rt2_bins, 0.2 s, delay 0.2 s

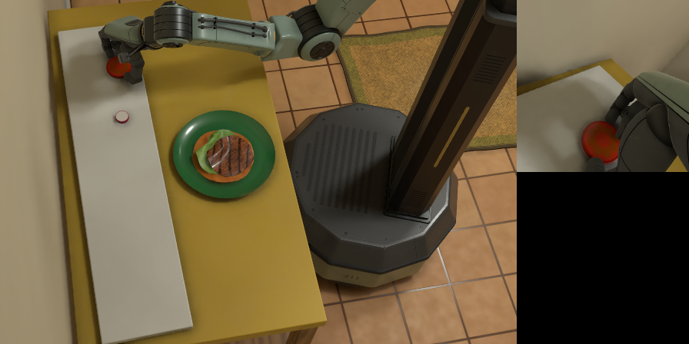R 669 224 19, 13 15 -98, 73 -69 0, 34, tips 21 20 134, 21 93 136, 8 52 90, -13 48 80. Camera 294 1211 1423, 2 -49 -87, -98 -17 8

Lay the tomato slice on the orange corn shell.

0 128 128 127 128 128 128 193 127 127 130 128 125 128 128 128 128 128 128 128
